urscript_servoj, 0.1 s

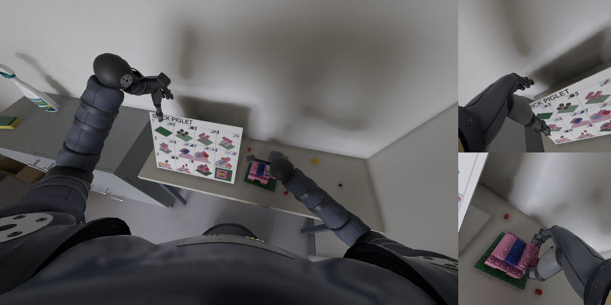R joints 11 30 -46 117 -4 -86 65, 440 -150 878, 0 0 -100, 97 -25 0, 58, tips 15 10 124, 24 83 125, 6 83 125, -10 43 56, -22 41 51. L joints 35 42 -17 117 40 -98 31, 535 282 1110, 0 0 -100, -100 0 0, 96, tips 15 12 123, 21 -106 124, 4 -106 125, -13 -107 122, -28 -104 102. Torso joints 811. Base. Camera 118 6 1507, 52 5 -85, 9 -100 0
servoj([0.2001, 0.5219, -0.7978, 2.0500, -0.0732, -1.5074, 1.1371]) # right
rq_move(100) # right
set_thumb([0.015, 0.010, 0.124]) # right
set_index([0.024, 0.083, 0.125]) # right
set_middle([0.006, 0.083, 0.125]) # right
set_ring([-0.010, 0.043, 0.056]) # right
set_little([-0.022, 0.041, 0.051]) # right
servoj([0.6162, 0.7405, -0.3023, 2.0456, 0.6957, -1.7048, 0.5335]) # left
rq_move(0) # left
set_thumb([0.015, 0.012, 0.123]) # left
set_index([0.021, -0.106, 0.124]) # left
set_middle([0.004, -0.106, 0.125]) # left
set_ring([-0.013, -0.107, 0.122]) # left
set_little([-0.028, -0.104, 0.102]) # left
set_torso([0.811])
set_base([0.000, 0.000, 0.0000])

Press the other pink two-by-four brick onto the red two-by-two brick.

servoj([0.1951, 0.5232, -0.7980, 2.0402, -0.0767, -1.4943, 1.1404]) # right
rq_move(139) # right
set_thumb([0.016, 0.028, 0.122]) # right
set_index([0.023, 0.074, 0.124]) # right
set_middle([0.006, 0.073, 0.123]) # right
set_ring([-0.010, 0.043, 0.055]) # right
set_little([-0.021, 0.041, 0.051]) # right
set_base([0.000, 0.000, -0.0003])
